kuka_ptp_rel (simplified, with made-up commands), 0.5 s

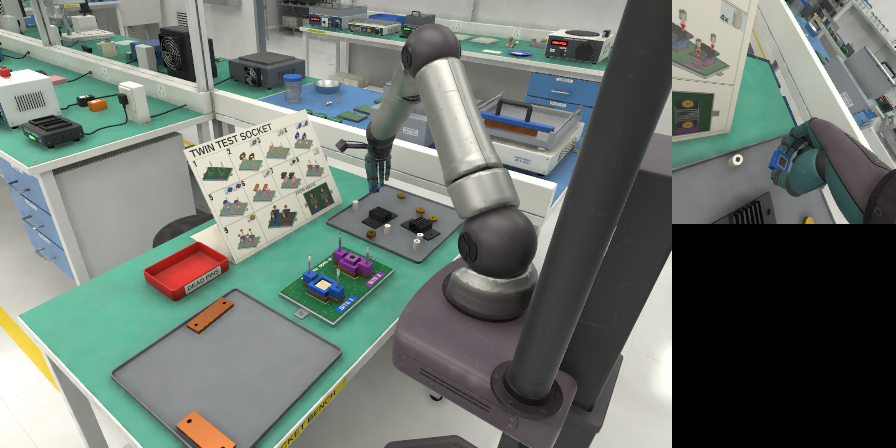R joints 33 49 -6 84 -37 15 47, 551 -399 73, -7 -6 -100, 64 -77 0, 24, tips 15 28 124, 21 67 126, 4 67 126, -12 61 122, -28 63 109. Torso joints 674. Base. Camera -96 616 680, 52 -67 -53, -79 -62 1

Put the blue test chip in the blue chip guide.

PTP_REL {A1 -21.35, A2 -9.94, A3 -14.09, A4 15.41, A5 -2.85, A6 3.82, A7 21.43}
GRIP(9.3)
SET_thumb({thumb_x -1.1, thumb_y -4.4, thumb_z 1.4})
SET_index({index_x 0.6, index_y 2.7, index_z 1.2})
SET_middle({middle_x -0.3, middle_y 1.8, middle_z 0.7})
